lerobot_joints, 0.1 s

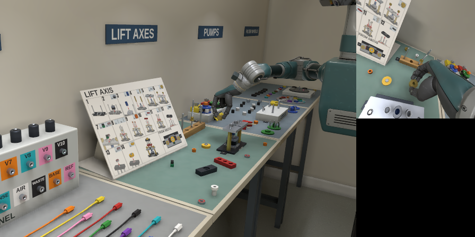R joints 83 56 -86 125 -130 76 -93, 512 -116 122, 3 18 -98, 98 -18 0, 18, tips 15 28 124, 24 61 125, 6 61 125, -10 43 56, -22 42 51. Torso joints 695. Base. Camera -11 1234 504, 45 -85 -27, -87 -48 5
{"j1.pos": 82.6, "j2.pos": 55.7, "j3.pos": -85.9, "j4.pos": 125.1, "j5.pos": -130.3, "j6.pos": 76.5, "j7.pos": -92.6, "grip.pos": 19, "thumb_x.pos": 14.8, "thumb_y.pos": 27.7, "thumb_z.pos": 123.7, "index_x.pos": 23.6, "index_y.pos": 60.5, "index_z.pos": 125.1, "middle_x.pos": 5.9, "middle_y.pos": 61.3, "middle_z.pos": 124.6, "ring_x.pos": -9.9, "ring_y.pos": 43.0, "ring_z.pos": 55.9, "little_x.pos": -21.7, "little_y.pos": 41.6, "little_z.pos": 50.9, "t1.pos": 695.3, "forward.pos": 0.0, "left.pos": 0.0, "turn_left.pos": 0.0}

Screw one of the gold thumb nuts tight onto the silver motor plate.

{"j1.pos": 84.1, "j2.pos": 56.5, "j3.pos": -84.7, "j4.pos": 128.8, "j5.pos": -123.7, "j6.pos": 70.3, "j7.pos": -105.1, "grip.pos": 4, "thumb_x.pos": 16.2, "thumb_y.pos": 40.2, "thumb_z.pos": 120.5, "index_x.pos": 22.6, "index_y.pos": 53.2, "index_z.pos": 122.8, "middle_x.pos": 5.8, "middle_y.pos": 56.9, "middle_z.pos": 122.8, "ring_x.pos": -10.3, "ring_y.pos": 42.6, "ring_z.pos": 55.9, "little_x.pos": -21.1, "little_y.pos": 40.8, "little_z.pos": 51.6, "t1.pos": 695.2, "forward.pos": 0.0, "left.pos": -0.1, "turn_left.pos": 0.0}
